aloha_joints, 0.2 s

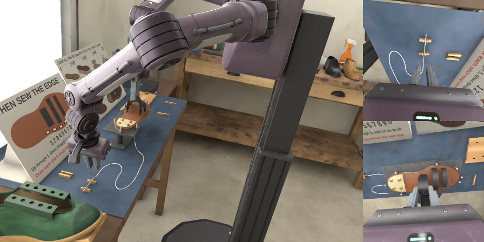R joints 96 11 -114 95 -67 4 -6, 437 -5 191, 0 0 -100, -1 -100 0, 25. L joints 79 57 -120 84 -40 15 29, 458 297 60, 0 -34 -94, 100 -1 0, 14. Torso joints 860. Base. Camera 109 1043 646, 12 -89 -44, -97 -20 14
[1.375, 0.986, -2.097, 1.461, -0.705, 0.265, 0.500, 0.13, 1.680, 0.190, -1.985, 1.653, -1.167, 0.070, -0.105, 0.23, 0.860, 0.000, 0.000, 0.000]

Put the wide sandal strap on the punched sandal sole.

[1.375, 0.986, -2.097, 1.462, -0.706, 0.264, 0.500, 0.13, 1.681, 0.194, -1.985, 1.654, -1.167, 0.071, -0.108, 0.14, 0.860, 0.000, 0.000, 0.000]
